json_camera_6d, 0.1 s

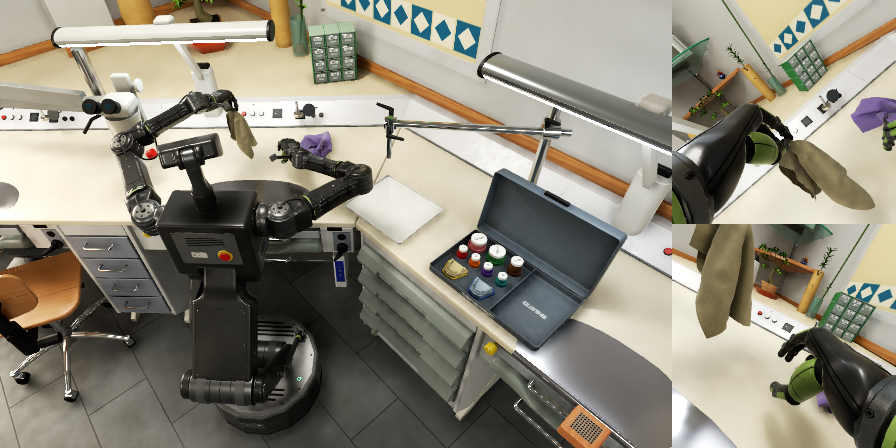R -231 -296 1924, -34 27 90, -15 -96 23, 41, tips 15 19 124, 24 75 125, 7 75 125, -10 40 66, -22 39 60. L -414 -457 1810, 21 35 91, -27 92 -29, 0, tips 17 -52 120, 23 -59 126, 4 -42 119, -10 -43 56, -22 -42 51. Base. Camera 1235, -6 -70 -71
{"right": {"position": [-0.231, -0.296, 1.924], "rotation": [-0.930, 0.054, -0.365, -0.146, -0.962, 0.232], "gripper": 0.041, "thumb": [0.015, 0.019, 0.124], "index": [0.024, 0.075, 0.125], "middle": [0.007, 0.075, 0.125], "ring": [-0.010, 0.040, 0.066], "little": [-0.022, 0.039, 0.060]}, "left": {"position": [-0.414, -0.457, 1.810], "rotation": [0.939, 0.183, -0.291, -0.269, 0.918, -0.291], "gripper": 0.000, "thumb": [0.017, -0.052, 0.120], "index": [0.023, -0.059, 0.126], "middle": [0.004, -0.042, 0.119], "ring": [-0.010, -0.043, 0.056], "little": [-0.022, -0.042, 0.051]}, "base": [0.000, 0.000, 0.000]}

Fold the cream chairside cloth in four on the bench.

{"right": {"position": [-0.244, -0.301, 1.921], "rotation": [-0.875, -0.008, -0.484, -0.157, -0.941, 0.300], "gripper": 0.041, "thumb": [0.015, 0.019, 0.124], "index": [0.024, 0.074, 0.125], "middle": [0.007, 0.075, 0.125], "ring": [-0.010, 0.040, 0.066], "little": [-0.021, 0.039, 0.060]}, "left": {"position": [-0.410, -0.460, 1.807], "rotation": [0.916, 0.223, -0.333, -0.314, 0.916, -0.252], "gripper": 0.000, "thumb": [0.020, -0.073, 0.106], "index": [0.019, -0.037, 0.117], "middle": [0.005, -0.039, 0.117], "ring": [-0.011, -0.043, 0.056], "little": [-0.021, -0.041, 0.052]}, "base": [0.000, 0.000, 0.000]}
